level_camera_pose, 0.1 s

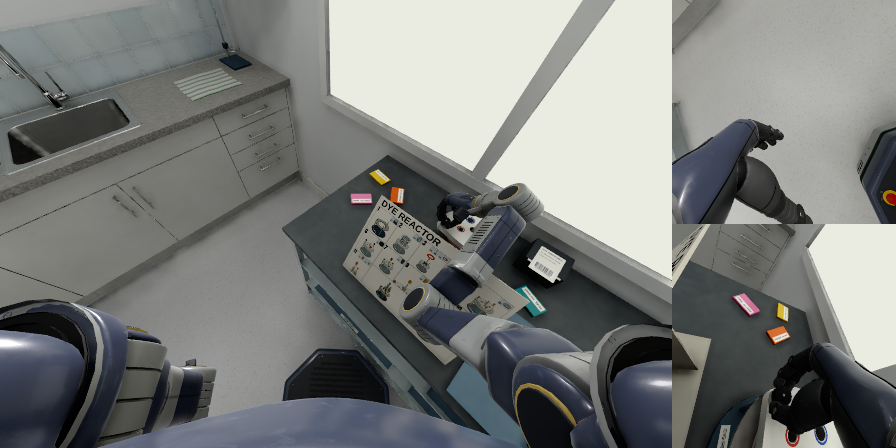R 344 587 419, 0 100 -1, -27 1 96, 17, tips 16 30 124, 24 60 125, 6 63 125, -10 43 56, -22 41 51. L -466 976 -58, 43 81 -40, 71 -57 -41, 96, tips 15 12 123, 21 -106 124, 4 -106 125, -13 -107 122, -28 -104 102. Base. Camera 1570, 0 82 57, 100 0 0
R586647355500600499473501596017t500500500i500500500m500500500r500500500l500500500 L384744236543581460571443459096t500500500i500500500m500500500r500500500l500500500 B500500500

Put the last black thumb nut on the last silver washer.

R587647355500600500517500598001t498522492i499495498m499484492l501499500
